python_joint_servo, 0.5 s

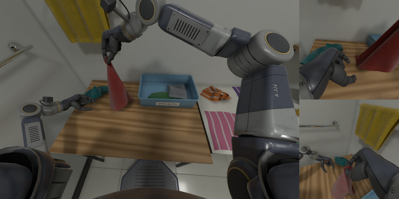R joints 10 110 -79 72 112 -53 30, 482 172 399, -24 44 -87, 72 68 14, 0, tips 13 39 123, 16 56 124, 7 45 63, -10 43 56, -22 42 51. L joints 87 37 -54 87 85 -83 -4, 450 353 121, 5 -74 -67, -100 -5 -2, 27, tips 15 -18 124, 15 -76 125, 6 -43 74, -10 -40 66, -21 -39 60. Torso joints 502. Base. Head 0 52. Camera 108 2 616, 61 0 -79, 0 -100 0
right.servo_j([0.173, 1.915, -1.382, 1.253, 1.956, -0.933, 0.517])
right.gripper.move(0.000)
right.move_thumb(0.013, 0.039, 0.123)
right.move_index(0.016, 0.056, 0.124)
right.move_middle(0.007, 0.045, 0.063)
right.move_ring(-0.010, 0.043, 0.056)
right.move_little(-0.022, 0.042, 0.051)
left.servo_j([1.512, 0.652, -0.935, 1.514, 1.480, -1.456, -0.062])
left.gripper.move(0.027)
left.move_thumb(0.015, -0.018, 0.124)
left.move_index(0.015, -0.076, 0.125)
left.move_middle(0.006, -0.043, 0.074)
left.move_ring(-0.010, -0.040, 0.066)
left.move_little(-0.021, -0.039, 0.060)
torso.move(0.502)
base.move(0.000, 0.000, 0.000)
head.move(0.000, 0.908)

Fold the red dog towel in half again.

right.servo_j([0.158, 1.929, -1.310, 1.172, 2.003, -1.015, 0.457])
right.move_thumb(0.016, 0.046, 0.120)
right.move_index(0.018, 0.047, 0.121)
right.move_ring(-0.010, 0.044, 0.056)
left.servo_j([1.404, 0.722, -0.915, 1.403, 1.531, -1.441, -0.111])
left.move_thumb(0.016, -0.018, 0.124)
left.move_ring(-0.010, -0.040, 0.065)
left.move_little(-0.021, -0.040, 0.059)
